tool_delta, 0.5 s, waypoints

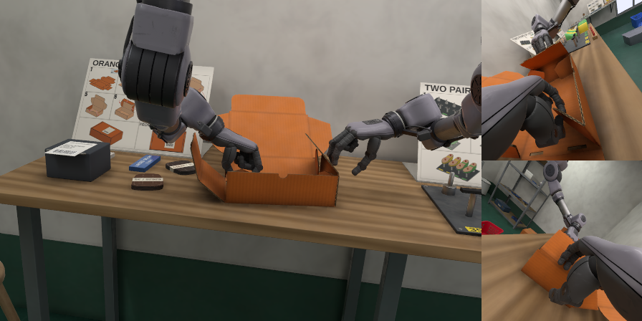R 272 289 958, -40 91 -1, -91 -40 -12, 47, tips 15 16 124, 23 79 124, 5 77 125, -11 40 66, -27 37 59. L 32 334 926, 18 98 -8, -94 15 -31, 0, tips 10 -37 107, 21 -48 110, 5 -45 63, -12 -43 56, -28 -40 51. Base. Camera 371, 2 29 96, 100 -6 0

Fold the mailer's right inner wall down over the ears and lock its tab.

R505488529525488499488t500507500i500493501m500494500r500500499l500500499 L500501502500500500501t507483492i499512489m500500500r500501500l500500500 B500501500
